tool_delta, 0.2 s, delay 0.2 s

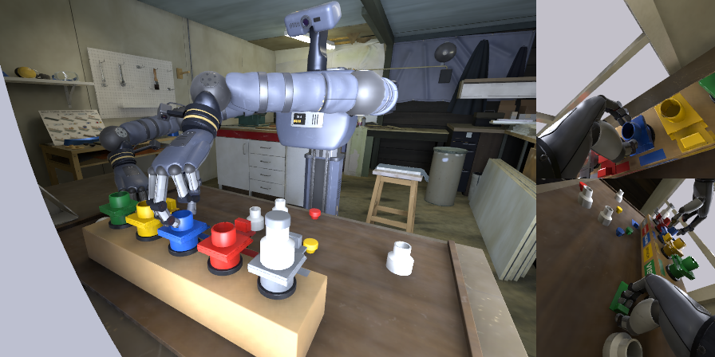R -343 290 622, 0 100 0, 72 0 -70, 16, tips 15 30 125, 24 61 126, 6 61 126, -10 40 66, -21 39 60. L -143 173 367, 8 99 -7, 38 3 92, 34, tips 16 -21 124, 24 -70 125, 6 -70 125, -10 -43 56, -22 -42 51. Base. Camera 321, 0 29 96, 100 0 0

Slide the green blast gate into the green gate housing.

R501500503500500500484t500505500i500492500m500492500r500500500l500500500 L467529470497501474512t499505500i500493500m500493500r500502507l501502507 B500500500
